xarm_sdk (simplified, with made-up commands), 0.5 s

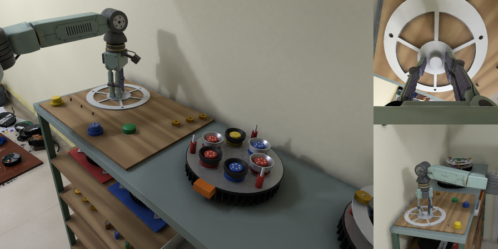R 756 295 34, 0 0 -100, -87 -50 0, 42. Base. Camera 208 -468 433, 68 53 -50, 64 -76 7
arm.set_servo_cartesian([755.9, 294.6, 34.4, -179.9, 0.2, -59.9])
arm.set_gripper_position(299)
base.move(0.0, 0.0, 0.0)

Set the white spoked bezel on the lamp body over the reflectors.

arm.set_servo_cartesian([756.1, 294.4, 34.5, -179.9, 0.2, -59.9])
arm.set_gripper_position(150)
base.move(-0.1, 0.1, 0.0)
